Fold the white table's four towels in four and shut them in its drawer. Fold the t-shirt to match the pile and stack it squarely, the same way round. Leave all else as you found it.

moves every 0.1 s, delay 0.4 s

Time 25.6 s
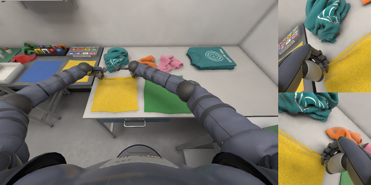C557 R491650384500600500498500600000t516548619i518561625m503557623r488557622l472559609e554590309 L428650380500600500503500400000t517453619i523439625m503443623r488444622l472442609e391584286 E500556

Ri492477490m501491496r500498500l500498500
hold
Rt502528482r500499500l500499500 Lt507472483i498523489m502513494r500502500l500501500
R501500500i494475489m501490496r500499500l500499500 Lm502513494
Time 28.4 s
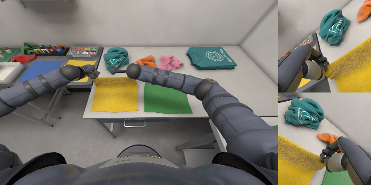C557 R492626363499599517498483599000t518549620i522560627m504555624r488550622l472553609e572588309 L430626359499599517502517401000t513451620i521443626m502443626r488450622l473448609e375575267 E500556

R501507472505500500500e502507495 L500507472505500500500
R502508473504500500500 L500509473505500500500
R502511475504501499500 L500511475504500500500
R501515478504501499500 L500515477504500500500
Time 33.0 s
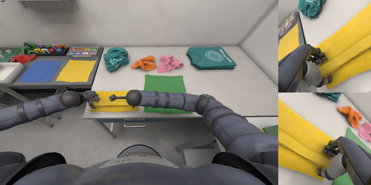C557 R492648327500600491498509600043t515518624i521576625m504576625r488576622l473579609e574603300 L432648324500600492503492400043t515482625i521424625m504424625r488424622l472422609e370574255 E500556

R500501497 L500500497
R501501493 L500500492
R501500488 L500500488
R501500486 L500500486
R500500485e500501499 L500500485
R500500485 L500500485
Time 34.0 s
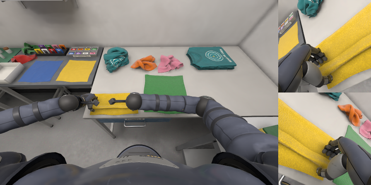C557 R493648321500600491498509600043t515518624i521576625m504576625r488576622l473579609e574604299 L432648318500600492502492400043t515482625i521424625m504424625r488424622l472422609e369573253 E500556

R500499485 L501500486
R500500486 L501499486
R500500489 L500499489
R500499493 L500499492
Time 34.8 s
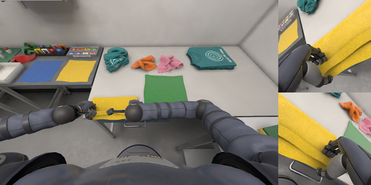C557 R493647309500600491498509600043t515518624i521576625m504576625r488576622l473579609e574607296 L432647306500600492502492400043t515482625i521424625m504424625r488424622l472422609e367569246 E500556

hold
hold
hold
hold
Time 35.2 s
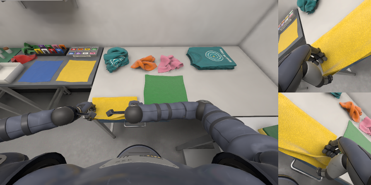C557 R493647307500600491498509600043t515518624i521576625m504576625r488576622l473579609e573608296 L432647305500600491502491400043t515482625i521424625m504424625r488424622l472422609e367568246 E500556

hold
R501494494500498500500 L500494494
R501485489501496500500e501495505 L499486489
R503475492502490500500e505487510 L497475492502500500500
R505470499502485500500e512482512 L495468499503500500500
R505477504502483501500e518482509 L495476503
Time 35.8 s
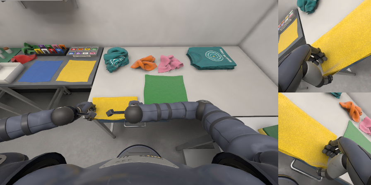C557 R493647307500600491498509600043t515518624i521576625m504576625r488576622l473579609e573608296 L432647304500600491502491400043t515482625i521424625m504424625r488424622l472422609e367568246 E500556

R504488505502484501500e519485506 L497490503
R503496503501490501500
hold
hold
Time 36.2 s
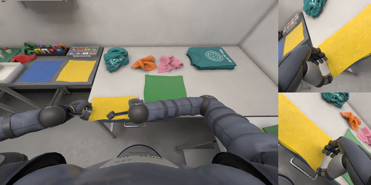C557 R495636305501600494481506598043t515518624i521576625m504576625r488576622l473579609e576603300 L430636302500600494502494400043t515482625i521424625m504424625r488424622l472422609e365561241 E500556

R500499500500500500500
R500500500500499500500
R501500502501496500500 L500499503
R503500504501491501500t500502500r500499500l500499500 L499498507501500500500
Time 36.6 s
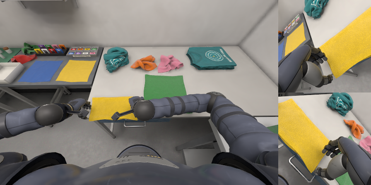C557 R495634306501600495469505595043t515518624i521576625m504576625r488576622l473579609e581599301 L430635303500600494502494400043t515482625i521424625m504424625r488424622l472422609e365559240 E500556

R504500506502486501500t500501500i500499500m500499500 L496496511
R505500507503483501500i500501500l500498500 L494494514502500500500i500501500m500501500r500501500l500501500
R505500507502482502500t500505499i500498500m500498499r500499500 L492492517
R504500507502482502500t500501500m500498500r500498500 L491491518502500500500t500499500
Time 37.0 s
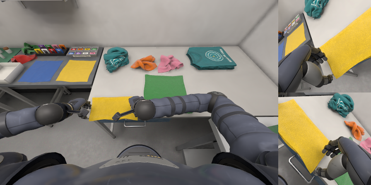C557 R496634307501600496462504592043t515518624i521576625m504576625r488576622l473578609e584597301 L430634304500600495502495400043t515482625i521424625m504424625r488424622l472422609e365560240 E500556

R503500508502482502500t500506499i500497500l500499500 L490491519
R503501508502482502500t500500501m500498500l500499500e518483499 L488490521502500500500t500498500i500501500r500501500l500501500
R502501507502482502500t500504500i500498500m500499500l500499500 L487489522t500499500m500501500
R502500507502482502500t500499500m500499500r500499500l500498500 L486489522502500500500t500498500r500502500l500502500
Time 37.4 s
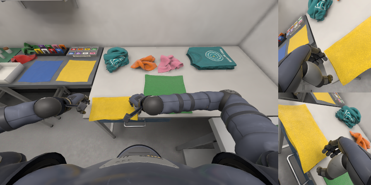C557 R497634310499600499442500581039t515521624i521575625m504575625r488575622l473577609e592593300 L427632310500600497502497400042t515482625i521425625m504425625r488424622l472422609e365559241 E500556

R501501507502481502500t500499500m500499500 L486488523t500499500i500501500m500502500
R500502507502481502500t500499500i500501500m500500501r500498500 L484487525m499500500r500502500l500502500
R500503507501482503500i500499500m500499500r500499500 L482485527t500495499i500503500m500501500
R499504506500482503500i500501500r500499500l500499500 L480483529t500498500m500502500r500502500l500502500
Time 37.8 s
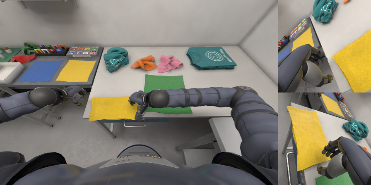C557 R498634313497600502422496562034t515523624i521572625m504573625r488574622l472576609e599587300 L421627320500600499502499400040t515481625i521426625m504425625r488425622l472423609e365558241 E500556

R499505506500482503500t500504499i500498500m500498499 L477482530t501494499i500503500
R498506506501481503500t500501500m500498500r500499500l500499500 L475481532t500499500m500503500l500502500
R497506507501481503500t500505500i500498500l500499500 L473480533t500496500i500503500m500501500r500501500
R497506507501482502500t500499500r500499500 L473480533t500502500i499500500
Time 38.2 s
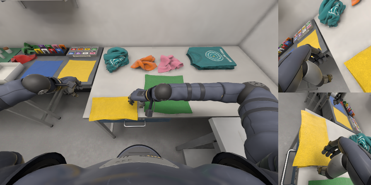C557 R498636316492600503408492537035t515522624i521572625m504572626r488572622l472574609e604581300 L413621331500600500502500400035t515478624i521428625m504426625r488427622l472425609e365558243 E500556

R497505505501486502500t500503500i500498500m500499500 L478483527t500501500i499500500m500501500
R498504503500491502500t500498500i501500500e494497504 L485488519i500499500e502499511
R499502500500495501500 L493493509
Ri500501500 L498497502
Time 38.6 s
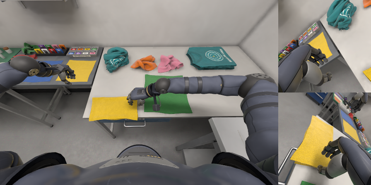C557 R497638319488599501401488510030t515525624i521570625m504570625r488571622l472573609e603574303 L402613345500600500502500400029t515475624i521431625m504429625r488429622l472427609e366560248 E500556

hold
hold
R500504501
R500508501500500501500 L500500500
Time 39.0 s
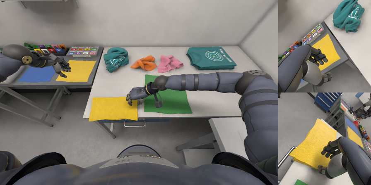C557 R496640320486599500401486498030t515524624i521570625m504570625r488571622l472573609e600572305 L396609352500600500502500400031t515476624i521430625m504430625r488429622l472427609e367561252 E500556

R500512500500500502500
R499514500500500502500
R499515501500500502500
R499515500500500502500
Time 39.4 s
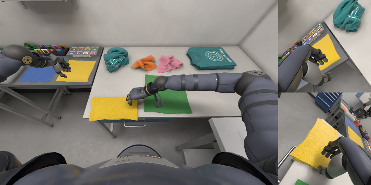C557 R496641320486599500401486498031t515524624i521570625m504569625r488571622l472573609e600572305 L396609352500600500502500400031t515476624i521430625m504430625r488429622l472427609e367561252 E500556

R500512500500500502500
R500508500
R500504501
R500503500
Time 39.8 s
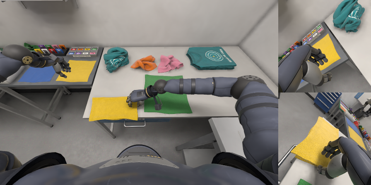C557 R495647321483598500402483498031t515524624i521570625m504569625r488571622l472573609e599577304 L396609352500600500502500400031t515476624i521430625m504430625r488429622l472427609e367561252 E500556

hold
hold
Rt500504500i500498500m500499500r500494500l500494500
Rt501516496i500492498m500495498
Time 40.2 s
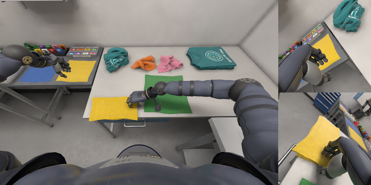C557 R495650321481598500402481498031t515524624i521570625m504569625r488571622l472573609e599580303 L396609352500600500502500400031t515476624i521430625m504430625r488429622l472427609e367561253 E500556

R500502500500500501500t502527491i500486496m500492497
Rt503527490i500486496m500491497r500497500l500497500
R500500500t501513495i500492498m500495499r500497500l500497500
Rt500503500i500496500m500497500r500497500l500497500
Rt500506499i499494499m500496500r500497500l500497500
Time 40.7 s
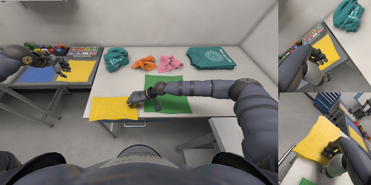C557 R495650321481598500402481498019t516533622i521566624m504567624r488566622l472568609e599580303 L396609352500600500502500400031t515476624i521430625m504430625r488429622l472427609e367561253 E500556

Rt500504499r500497500l500497500
Rt501512495i499490497m500493498r500497500l500497500
Rt501511495m500493498r500497500l500497500
Rt503521490i500485495m501490497
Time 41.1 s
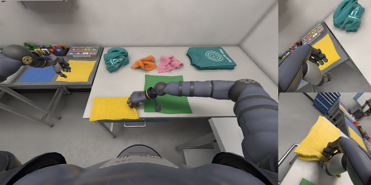C557 R495650321481598500402481498006t517542620i521562624m504563624r488562622l472564609e599580303 L396609352500600500502500400031t515476624i521430625m504430625r488429622l472427609e367561253 E500556

Rt503526486i500482493m501489496
Rt504528484i499481492m501489495r500498500
Rt504529483i499479491m500488495r500498500l500498500
Rm500487495r500498500
Rt504529483r500498500
Rt503530482i496479491m501487495r500498500l501498500
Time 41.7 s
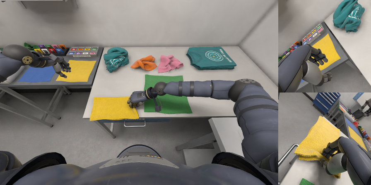C557 R495650321480598500402480498003t517543621i521560624m504561625r488559622l472560609e599580303 L396609352500600500502500400031t515476624i521430625m504430625r488429622l472427609e367561252 E500556

Ri495478491r500498500
hold
Rm501488495l500499500
Rt504530482i504477491m501488495r500498500l500499500
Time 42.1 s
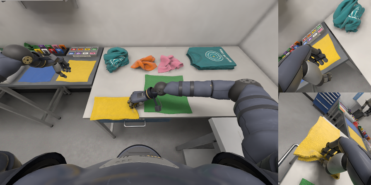C557 R495650321480598500402480498001t519544621i524560624m504559624r488556622l472558609e599580303 L396609352500600500502500400031t515476624i521430625m504430625r488429622l472427609e367561253 E500556

Rm501487495
R499498500l500499500
R497492500500500499500t503531481i501476489m501487494r500498499l500498500
R493486499i501475489m500487494
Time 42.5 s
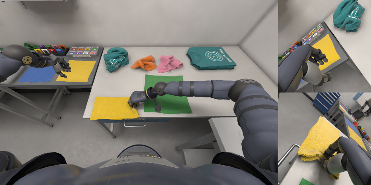C557 R495650321480598500402480498000t517545621i516560625m504558625r488555622l473556609e599580303 L396609352500600500502500400031t515476624i521430625m504430625r488429622l472427609e367561253 E500556

R490480499500500499500m500487494e494485509
R487476500t502531481l500499500
R486476500500500499500
R485477499t503532481i501475489r500499500
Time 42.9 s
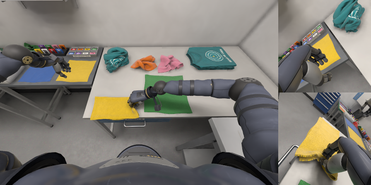C557 R494647321481598500402481498000t519545621i521559625m505557625r488552622l472555609e599579303 L396609352500600500502500400031t515476624i521430625m504430625r488429622l472427609e367561252 E500556

R483478499500500499500
R482479500t503532480m502488494l500499500
R481481499500500499500i498473488r500499500
R486487500t502532480
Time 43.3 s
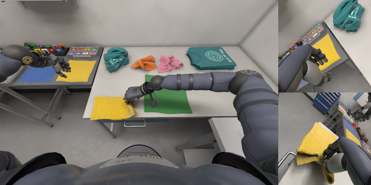C557 R488638320482598500402482498000t518545621i518560625m503555625r488552621l472554609e596573307 L396609352500600500502500400031t515476624i521430625m504430625r488429622l472427609e367561252 E500556

R493494500l500499500
Rm501488495
Rt501533479r500499500
Rm500488494
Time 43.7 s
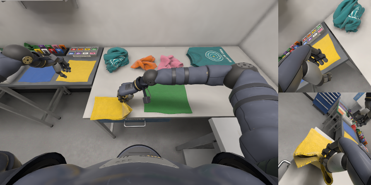C557 R481629320484599500401484498000t520546621i522560626m504554625r488551621l472553609e590569311 L396609352500600500502500400031t515476624i521430625m504430625r488429622l472427609e367561252 E500556

Rl500499500
Rt501534479
Ri496473488
hold
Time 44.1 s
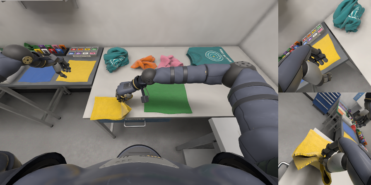C557 R480628320484599500401484498000t521545622i523559626m506554625r488550621l472552609e588568312 L396609352500600500502500400031t515476624i521430625m504430625r488429622l472427609e367561252 E500556

R495497500r500499500
R486491500500500499500t501534478e486492507
R478487500i497472487e478488510
R474487499500500499500
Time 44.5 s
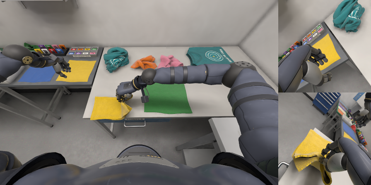C557 R480628320484599500401484498000t520546622i523560626m503552624r488549621l472551609e588568312 L396609352500600500502500400031t515476624i521430625m504430625r488429622l472427609e367561252 E500556

R474490499500500499500i497472487
R475494499500500499500
R475498499
R473501499500500499500
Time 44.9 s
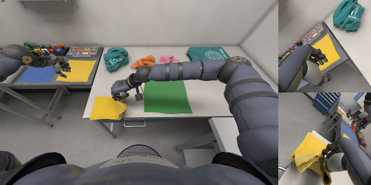C557 R473624320485599500401485498000t520546622i521560626m503551624r488549621l472551609e583565314 L396608352500600500502500400031t515476624i521430625m504430625r488429622l472427609e367561252 E500556

R473504500
R473506500500500499500
R475509499
R477510499501500499500e476504499
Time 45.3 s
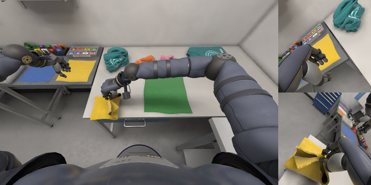C557 R461622319486599500401486498000t520546622i522560626m503551624r488549621l472551609e571564317 L396608352500600500502500400031t515476624i521430625m504430625r488429622l472427609e367561252 E500556

R479513500e477505498
R480516500e477510497
R481520499500500499500e479520494
R483521499e481527491
